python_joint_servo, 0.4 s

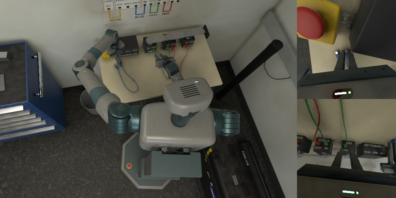R joints 18 2 -34 107 -2 -70 22, 667 27 106, 75 28 -60, -30 95 7, 28. L joints 59 38 -71 67 82 -86 -115, 640 311 20, -20 -17 -96, 63 -77 0, 12. Torso joints 853. Base. Camera -160 185 1395, 35 -7 -93, 2 -100 8
right.servo_j([0.320, 0.035, -0.598, 1.868, -0.040, -1.217, 0.386])
right.gripper.move(0.028)
left.servo_j([1.032, 0.658, -1.243, 1.173, 1.432, -1.501, -2.006])
left.gripper.move(0.012)
torso.move(0.853)
base.move(0.000, 0.000, 0.000)

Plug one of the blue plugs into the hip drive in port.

right.servo_j([0.238, 0.187, -0.519, 2.201, 0.304, -1.348, 0.370])
left.servo_j([1.029, 0.657, -1.245, 1.171, 1.425, -1.494, -2.006])
left.gripper.move(0.000)
